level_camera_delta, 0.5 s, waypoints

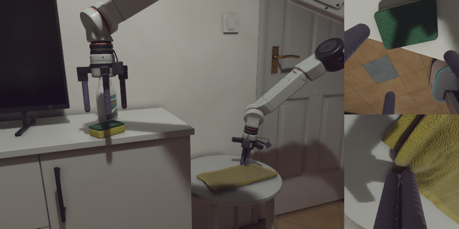R 333 496 1120, -14 99 5, 47 11 -87, 8. L -197 132 719, 0 100 0, 66 0 75, 110. Camera 1020, -1 21 98, 100 3 0

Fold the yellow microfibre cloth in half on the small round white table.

R503475489500500500492 L500500500
